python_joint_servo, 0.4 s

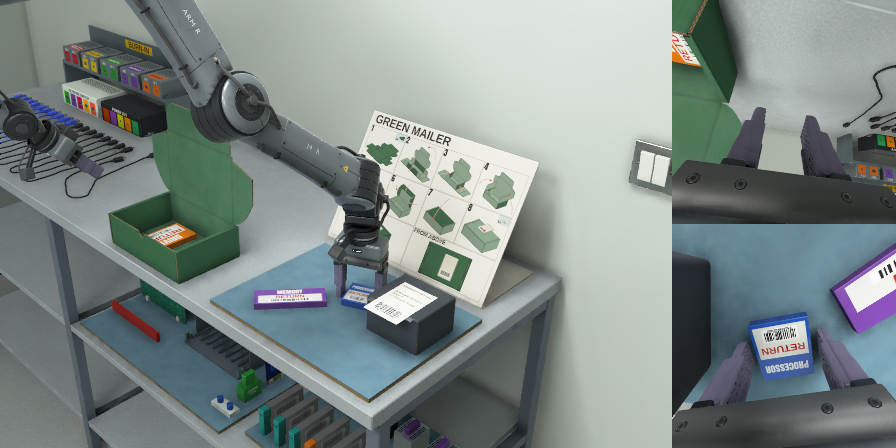R joints 9 24 2 43 -37 -48 9, 374 -463 873, 0 0 -100, -24 97 0, 70. L joints -34 28 -27 104 16 -23 19, 296 216 993, 67 -11 -73, 16 99 -1, 40. Torso joints 766. Base. Camera -709 -1158 1701, 73 51 -47, 57 -82 1
right.servo_j([0.159, 0.425, 0.033, 0.757, -0.644, -0.841, 0.164])
right.gripper.move(0.070)
left.servo_j([-0.587, 0.491, -0.473, 1.822, 0.276, -0.400, 0.339])
left.gripper.move(0.040)
torso.move(0.766)
base.move(0.000, 0.000, 0.000)

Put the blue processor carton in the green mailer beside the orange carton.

right.servo_j([0.160, 0.425, 0.033, 0.756, -0.644, -0.840, 0.164])
right.gripper.move(0.064)
